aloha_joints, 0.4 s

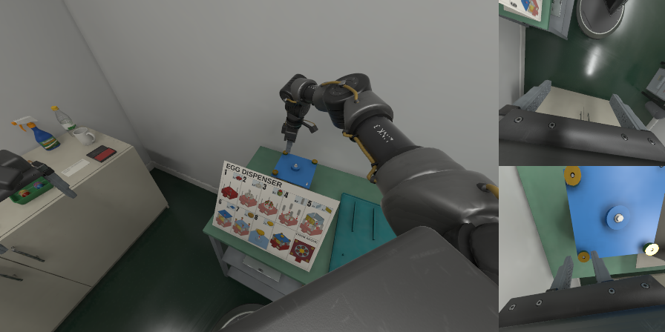R joints 92 27 -126 40 -68 27 60, 654 -446 198, 0 -1 -100, -74 68 0, 34. L joints 139 39 -123 124 -69 30 -145, 430 282 438, 0 0 -100, -71 71 0, 110. Torso joints 899. Base. Camera 124 -28 755, 63 -26 -73, -38 -93 0
[2.425, 0.673, -2.150, 2.171, -1.212, 0.532, -2.525, 1.00, 1.606, 0.476, -2.192, 0.693, -1.182, 0.471, 1.044, 0.31, 0.899, 0.000, 0.000, 0.000]

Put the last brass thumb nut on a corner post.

[2.425, 0.672, -2.148, 2.173, -1.211, 0.532, -2.522, 1.00, 1.611, 0.492, -2.179, 0.721, -1.184, 0.452, 1.051, 0.31, 0.899, 0.000, 0.000, -0.166]
